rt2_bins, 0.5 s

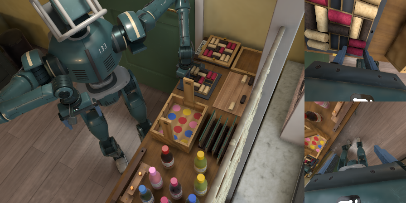R 333 -115 352, 0 0 -100, 0 -100 0, 110. L 147 406 35, 3 -6 -100, 58 -81 7, 51. Base. Camera 968 6 1221, -55 13 -82, 42 90 -13

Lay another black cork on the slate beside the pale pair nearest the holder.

0 128 128 128 128 128 128 0 129 130 145 128 128 128 136 128 128 128
